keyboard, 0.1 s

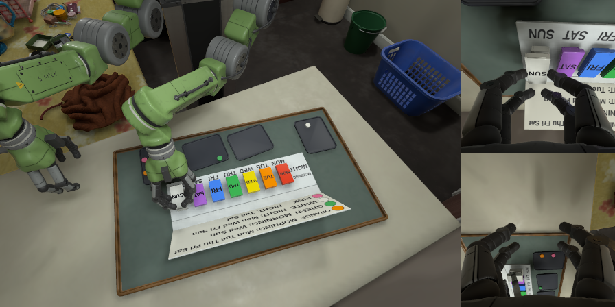R -393 530 248, 0 100 0, -26 0 97, 70, tips 18 -43 147, 18 43 147, -18 43 147, -18 -43 147. L -133 600 200, 11 90 -42, 97 0 26, 30, tips 19 21 147, 18 -25 147, -18 -13 144, -18 13 145. Base. Camera 666, 0 87 49, 100 0 0

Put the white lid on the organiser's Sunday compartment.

L> x15
